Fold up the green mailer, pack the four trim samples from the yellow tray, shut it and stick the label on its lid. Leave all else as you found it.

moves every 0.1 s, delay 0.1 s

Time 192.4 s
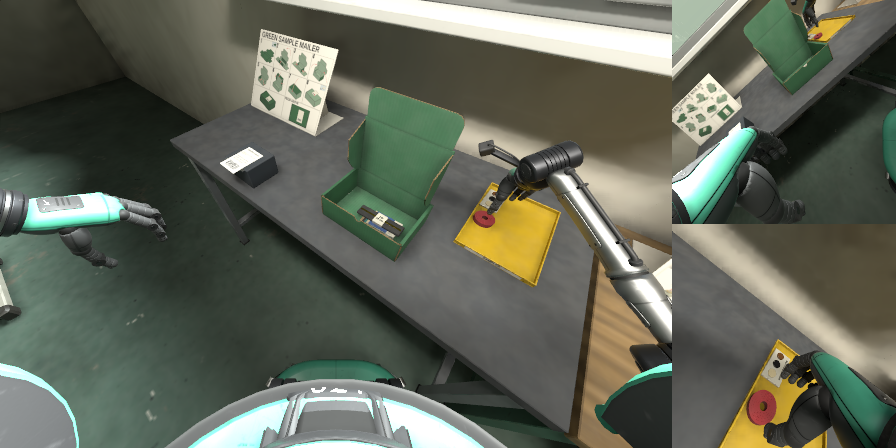C553 R609610347500600499567500574065t515507625i521587625m504587625r488588621l473587610e608576246 L411585300500600500429500430067t515494624i521412625m504412625r487411621l473409609e381558206 E500547

R499525499
R499520499
R500513500
hold
R500501500
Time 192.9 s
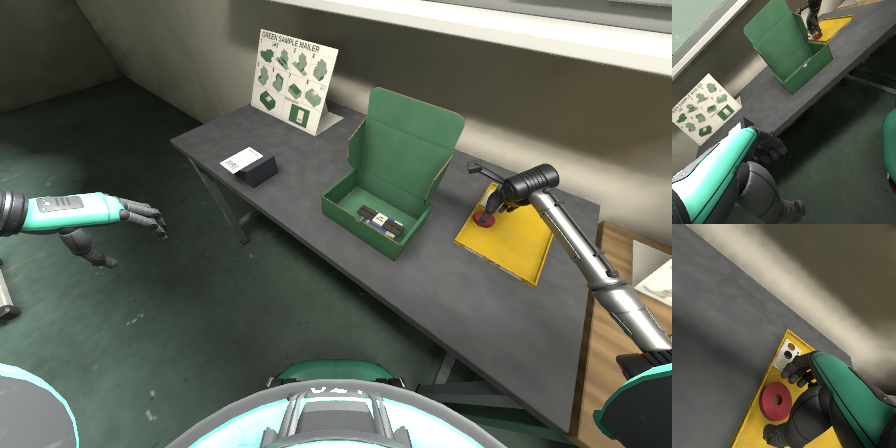C553 R609620347500600500568501573066t515506625i521587625m504587625r488588621l473588609e605579244 L411585300500600500429500430067t515494624i521412625m504412625r487411621l473409609e381558206 E500547

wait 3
R500502500
R500504500
R500506500
R501506500
R500506500
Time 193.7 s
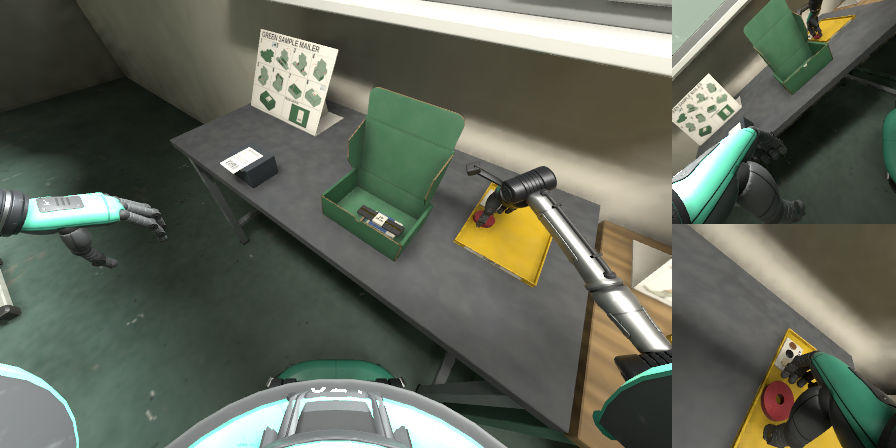C553 R609622347500600500568500574066t515506625i521587625m504587625r488588621l473588609e605580244 L411585300500600500429500430067t515494624i521412625m504412625r487411621l473409609e381558206 E500547

R500506500
R500506500
R500506500
R500506500
R500507499500500500500
